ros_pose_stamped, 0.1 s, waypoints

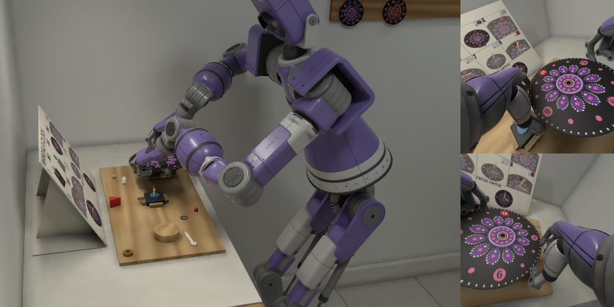R 399 -287 77, 6 14 -99, 91 -41 0, 35, tips 14 12 111, 15 82 112, 6 44 74, -10 40 66. L 465 -138 68, -10 -23 -97, -91 41 0, 35, tips 15 -12 111, 15 -81 112, 6 -43 74, -10 -40 66. Base. Camera 727 1611 921, -26 -88 -40, -96 27 3
right_pose: {position: {x: 0.3986, y: -0.2866, z: 0.0773}, orientation: {x: -0.838, y: -0.540, z: -0.065, w: 0.041}}
right_gripper: {position: 0.0353}
right_thumb: {thumb_x: 0.0141, thumb_y: 0.0124, thumb_z: 0.1110}
right_index: {index_x: 0.0148, index_y: 0.0816, index_z: 0.1121}
right_middle: {middle_x: 0.0063, middle_y: 0.0437, middle_z: 0.0739}
right_ring: {ring_x: -0.0098, ring_y: 0.0402, ring_z: 0.0657}
left_pose: {position: {x: 0.4649, y: -0.1376, z: 0.0680}, orientation: {x: 0.540, y: -0.832, z: 0.070, w: 0.108}}
left_gripper: {position: 0.0352}
left_thumb: {thumb_x: 0.0151, thumb_y: -0.0121, thumb_z: 0.1112}
left_index: {index_x: 0.0150, index_y: -0.0813, index_z: 0.1115}
left_middle: {middle_x: 0.0061, middle_y: -0.0435, middle_z: 0.0740}
left_ring: {ring_x: -0.0099, ring_y: -0.0403, ring_z: 0.0660}
base: {forward: 0.0000, left: 0.0000, turn_left: 0.000}

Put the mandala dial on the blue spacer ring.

right_pose: {position: {x: 0.4220, y: -0.2005, z: 0.0870}, orientation: {x: -0.835, y: -0.540, z: -0.086, w: 0.054}}
right_gripper: {position: 0.0350}
right_thumb: {thumb_x: 0.0192, thumb_y: 0.0124, thumb_z: 0.1110}
right_index: {index_x: 0.0158, index_y: 0.0799, index_z: 0.1121}
right_middle: {middle_x: 0.0065, middle_y: 0.0438, middle_z: 0.0743}
right_ring: {ring_x: -0.0098, ring_y: 0.0402, ring_z: 0.0658}
left_pose: {position: {x: 0.4865, y: -0.0615, z: 0.0787}, orientation: {x: 0.544, y: -0.832, z: 0.056, w: 0.088}}
left_gripper: {position: 0.0342}
left_thumb: {thumb_x: 0.0173, thumb_y: -0.0124, thumb_z: 0.1115}
left_index: {index_x: 0.0158, index_y: -0.0798, index_z: 0.1111}
left_middle: {middle_x: 0.0060, middle_y: -0.0434, middle_z: 0.0755}
left_ring: {ring_x: -0.0099, ring_y: -0.0403, ring_z: 0.0652}
base: {forward: -0.0003, left: 0.0005, turn_left: 0.000}
